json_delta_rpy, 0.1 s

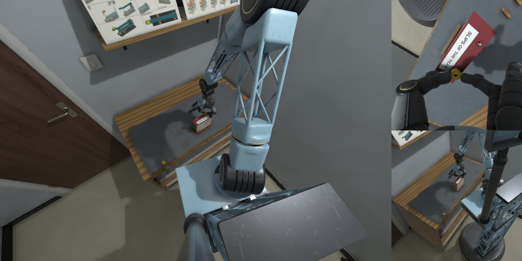R 566 -57 948, 0 0 -100, 63 78 0, 18, tips 0 -24 158, 30 116 164, 0 18 160, -30 116 164. Base. Camera 4 184 1736, 48 -14 -86, -28 -96 0

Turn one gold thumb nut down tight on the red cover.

{"arm": {"position": {"x": 0.2, "y": -0.7, "z": -0.3}, "rotation": {"roll": 0.0, "pitch": 0.0, "yaw": -11.3}, "grip": 0.02, "thumb": {"thumb_x": 0.0, "thumb_y": 0.9, "thumb_z": -0.3}, "index": {"index_x": 0.0, "index_y": -1.6, "index_z": 1.2}, "middle": {"middle_x": 0.0, "middle_y": -1.3, "middle_z": -0.2}, "ring": {"ring_x": 0.0, "ring_y": -1.9, "ring_z": 0.9}}}
